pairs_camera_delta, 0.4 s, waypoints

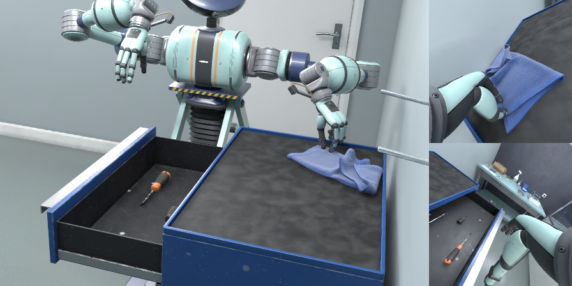R -237 -207 1634, -6 92 38, -29 35 -89, 96, tips 15 -12 123, 21 106 124, 4 106 125, -13 107 122. L 336 11 1611, -4 93 37, -58 -33 75, 6, tips 15 -32 124, 15 -62 125, 6 -44 74, -10 -40 66. Camera 779, 6 -92 -38

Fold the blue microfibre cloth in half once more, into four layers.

R: position x=+0 y=+0 z=+0 | L: position x=+2 y=+2 z=-3 grip=-6 thumb thumb_x=+1 thumb_y=-11 thumb_z=-3 index index_x=+2 index_y=+10 index_z=-3 middle middle_x=+0 middle_y=+0 middle_z=-3 ring ring_x=+0 ring_y=+0 ring_z=-3
